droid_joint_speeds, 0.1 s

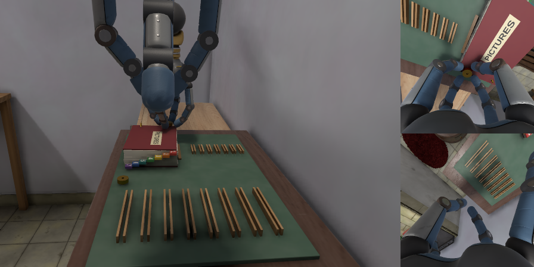R joints 59 106 -100 116 100 -75 54, 610 -290 1158, 0 0 -100, 100 0 0, 9, tips 0 -14 179, 146 0 157, 0 14 179, -146 0 158. L joints 37 101 -125 107 91 -54 135, 634 193 960, 0 1 -100, -37 -93 -1, 33, tips 0 26 179, 26 0 179, 0 -26 179, -26 0 179. Torso joints 454. Base. Camera 613 -627 1217, 13 93 -34, 99 -12 5

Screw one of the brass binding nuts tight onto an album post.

[0.00, 0.00, 0.00, 0.00, 0.00, 0.00, 0.00, 0.95, 0.000, 0.000, 0.000, 0.000, 0.000, 0.000, 0.000, 0.000, 0.000, 0.000, 0.000, 0.000, -0.03, 0.07, -0.09, 0.04, 0.00, 0.15, 1.26, 0.83, 0.000, 0.000, 0.000, 0.000, 0.000, 0.000, 0.000, 0.000, 0.000, 0.000, 0.000, 0.000, 0.000, 0.000, 0.000, 0.00]
